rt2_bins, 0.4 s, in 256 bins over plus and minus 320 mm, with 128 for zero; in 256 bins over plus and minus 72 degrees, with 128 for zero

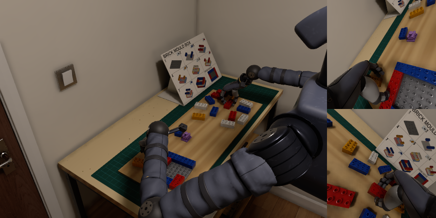R 573 -437 30, 0 0 -100, 98 18 0, 30, tips 15 23 124, 24 69 125, 6 68 126, -10 40 66, -22 39 60. L 550 143 59, -7 4 -100, -91 41 8, 48, tips 15 -15 124, 24 -78 126, 6 -78 125, -10 -40 66, -22 -39 59. Camera -77 727 852, 58 -60 -55, -73 -68 -4

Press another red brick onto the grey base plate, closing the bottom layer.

0 127 131 139 128 128 128 223 129 135 126 128 125 127 128 125 127 128 128 127 128 128 127 146 137 128 125 124 72 127 128 128 128 128 128 128 128 128 128 128 128 128 128 128 128
